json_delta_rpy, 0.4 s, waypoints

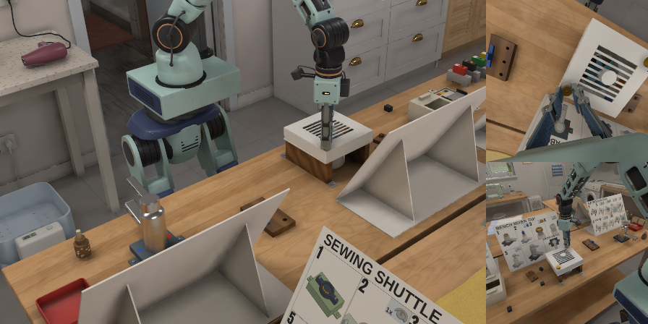R 491 150 128, 0 0 -100, -65 76 0, 22. Base. Camera 1465 -778 921, -70 48 -54, 59 81 -5

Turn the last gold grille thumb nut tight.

{"arm": {"position": {"x": 0.3, "y": 0.0, "z": -0.6}, "rotation": {"roll": 0.0, "pitch": 0.0, "yaw": 43.9}, "grip": 0.23}, "base": {"forward": -0.4, "left": 0.0, "turn_left": 0.0}}
